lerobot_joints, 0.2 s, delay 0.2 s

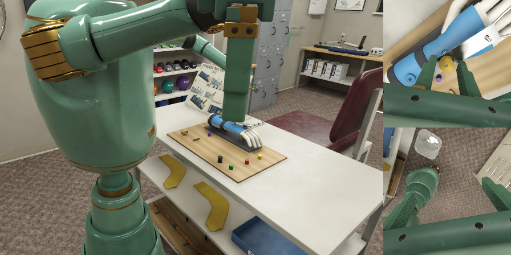R joints 109 -15 68 91 9 153 34, 397 -436 535, 0 0 -100, 0 -100 0, 110. L joints 68 73 -92 88 104 -76 39, 402 484 133, 0 1 -100, 1 -100 -1, 34. Torso joints 442. Base. Camera 397 -725 620, -15 89 -42, 98 18 3
{"right_j1.pos": 108.6, "right_j2.pos": -15.5, "right_j3.pos": 68.4, "right_j4.pos": 91.1, "right_j5.pos": 9.1, "right_j6.pos": 152.8, "right_j7.pos": 33.8, "right_grip.pos": 100, "left_j1.pos": 68.3, "left_j2.pos": 72.8, "left_j3.pos": -92.3, "left_j4.pos": 88.3, "left_j5.pos": 103.7, "left_j6.pos": -75.6, "left_j7.pos": 39.4, "left_grip.pos": 31, "t1.pos": 442.1, "forward.pos": 0.0, "left.pos": 0.0, "turn_left.pos": 0.0}

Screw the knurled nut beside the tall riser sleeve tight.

{"right_j1.pos": 108.6, "right_j2.pos": -15.4, "right_j3.pos": 68.4, "right_j4.pos": 91.0, "right_j5.pos": 9.2, "right_j6.pos": 152.8, "right_j7.pos": 33.8, "right_grip.pos": 100, "left_j1.pos": 67.4, "left_j2.pos": 72.8, "left_j3.pos": -91.1, "left_j4.pos": 88.4, "left_j5.pos": 103.5, "left_j6.pos": -76.0, "left_j7.pos": 24.6, "left_grip.pos": 7, "t1.pos": 442.1, "forward.pos": 0.1, "left.pos": -0.1, "turn_left.pos": 0.0}
